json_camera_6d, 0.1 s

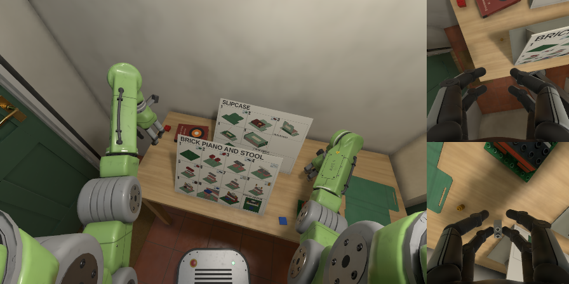R 451 146 833, 1 57 82, -96 22 -14, 29, tips 19 -22 146, 18 22 146, -18 14 148, -18 -14 148. L -237 -23 696, 0 57 82, 87 40 -28, 41, tips 19 28 146, 18 -29 147, -18 -28 146, -18 28 146. Base. Head 0 55. Camera 863, 0 -57 -82
{"right": {"position": [0.451, 0.146, 0.833], "rotation": [0.263, 0.793, -0.550, -0.965, 0.221, -0.142], "gripper": 0.029, "thumb": [0.019, -0.022, 0.146], "index": [0.018, 0.022, 0.146], "middle": [-0.018, 0.014, 0.148], "ring": [-0.018, -0.014, 0.148]}, "left": {"position": [-0.237, -0.023, 0.696], "rotation": [0.489, -0.715, 0.500, 0.872, 0.403, -0.277], "gripper": 0.041, "thumb": [0.019, 0.028, 0.146], "index": [0.018, -0.029, 0.147], "middle": [-0.018, -0.028, 0.146], "ring": [-0.018, 0.028, 0.146]}, "base": [0.000, 0.000, 0.000], "head": [0.000, 0.961]}

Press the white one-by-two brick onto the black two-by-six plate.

{"right": {"position": [0.454, 0.155, 0.814], "rotation": [0.419, 0.748, -0.515, -0.908, 0.344, -0.238], "gripper": 0.029, "thumb": [0.019, -0.023, 0.146], "index": [0.018, 0.023, 0.146], "middle": [-0.018, 0.009, 0.147], "ring": [-0.018, -0.009, 0.147]}, "left": {"position": [-0.237, -0.023, 0.696], "rotation": [0.489, -0.715, 0.499, 0.872, 0.403, -0.277], "gripper": 0.041, "thumb": [0.019, 0.028, 0.146], "index": [0.018, -0.029, 0.146], "middle": [-0.018, -0.028, 0.146], "ring": [-0.018, 0.028, 0.146]}, "base": [0.000, 0.000, 0.000], "head": [0.002, 0.960]}
